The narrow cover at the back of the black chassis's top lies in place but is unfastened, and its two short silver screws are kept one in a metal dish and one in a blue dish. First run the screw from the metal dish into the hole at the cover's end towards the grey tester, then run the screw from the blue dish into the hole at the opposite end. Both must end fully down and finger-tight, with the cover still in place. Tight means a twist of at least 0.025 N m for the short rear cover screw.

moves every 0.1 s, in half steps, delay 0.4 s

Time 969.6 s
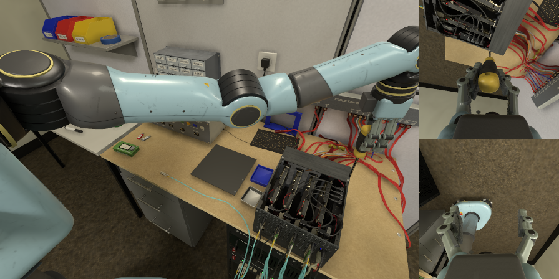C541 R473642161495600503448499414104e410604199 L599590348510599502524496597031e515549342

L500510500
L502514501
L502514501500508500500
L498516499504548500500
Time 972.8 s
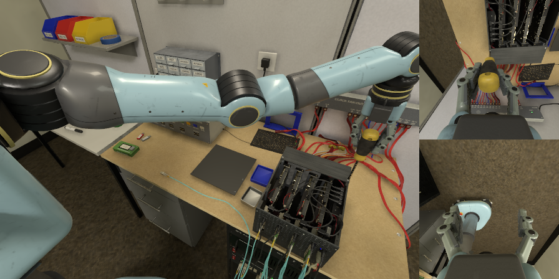C541 R472642161495600503448500414104e410604199 L599592349511599502431507572031e515550342

hold
hold
hold
hold
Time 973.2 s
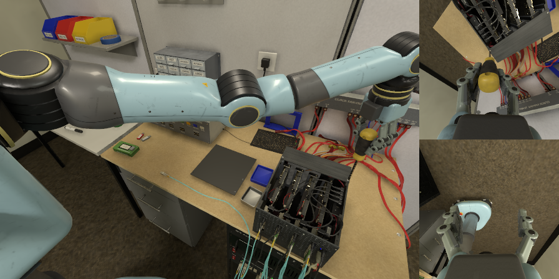C541 R472642161495600503448500414104e410604199 L599592349511599501466503594031e515550342

hold
hold
L499506502
L499498502
L497492501
L496488500
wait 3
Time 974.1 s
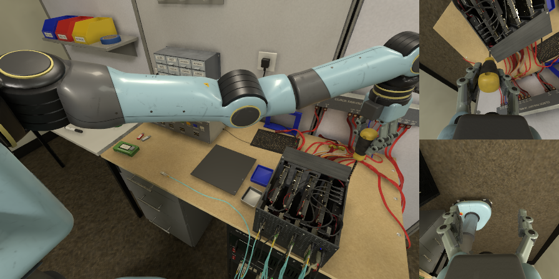C541 R473642161495600503448499414104e410604199 L599592349511599501466502594031e515550342

hold
hold
L499498502
L499498508
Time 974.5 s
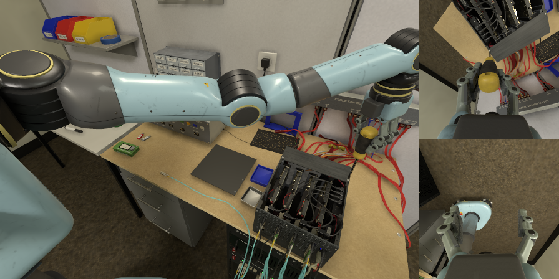C541 R473642161495600503448499414104e410604199 L599591349511599501466502594031e515550342

L497500512
L497500512
L498502510
hold
L499502502
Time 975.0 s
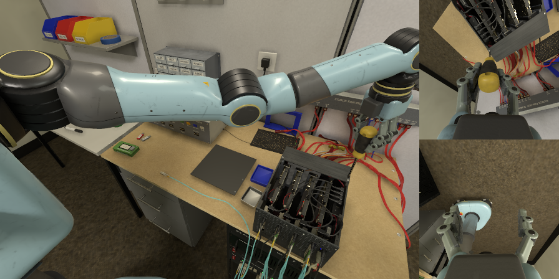C541 R473642161495600503448499414104e410604199 L599591350511599501466502594031e515549343

hold
L498502499
hold
L498502499
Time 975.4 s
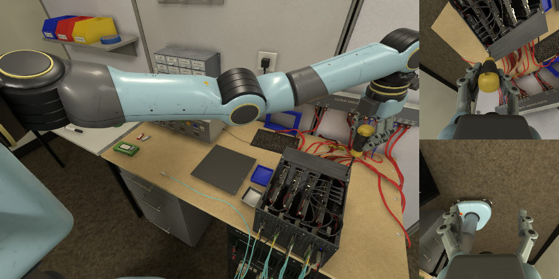C541 R473642161495600503448499414104e410604199 L599591352511599501466502594031e515549344

hold
L500500500
L500500500
hold
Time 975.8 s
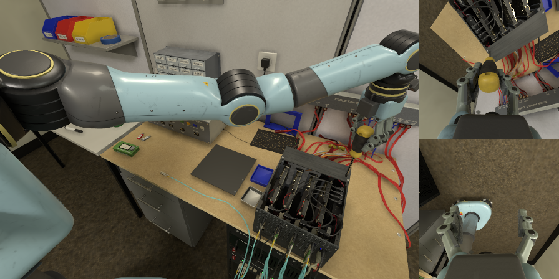C541 R473642161495600503448499414104e410604199 L599592352511599501466502594031e515550344

L498502499
hold
hold
L500500500
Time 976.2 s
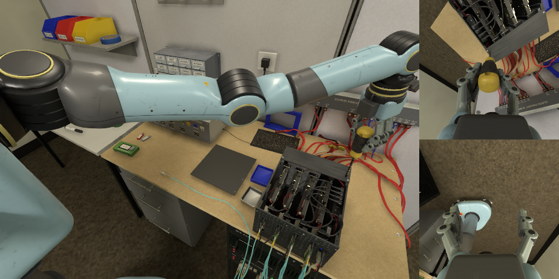C541 R473642161495600503448499414104e410604199 L599592352511599501466502594031e515550344

L500502500
hold
L499504502
L499506502
L500500500
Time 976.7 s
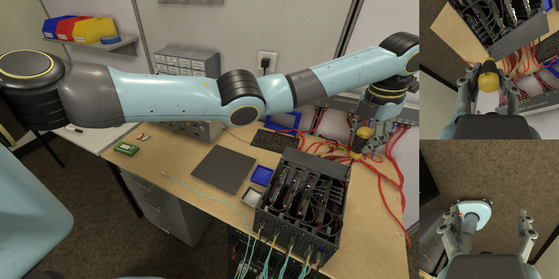C541 R473642161495600503448499414104e410604199 L599593352511599501466502594031e515550344

hold
hold
hold
hold
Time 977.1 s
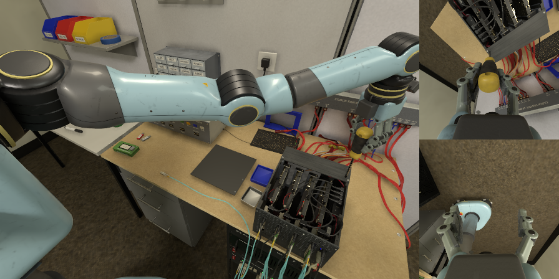C541 R472642161495600503448499414104e410604199 L599593352511599501466502594031e515550344

hold
L499492502
L497486501
L497482501
L498484499500492500500
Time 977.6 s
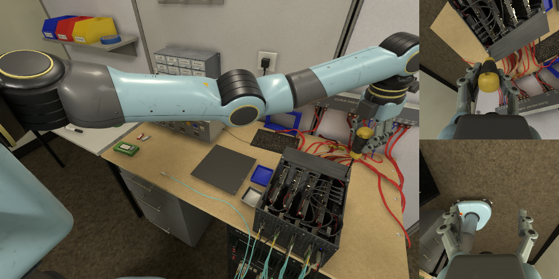C541 R473642161495600503448499414104e410604199 L599593352511599502466502594031e515550343

L498490506492454499500
L499496513483412499500
L497500516480392500500
L498498510484388502500
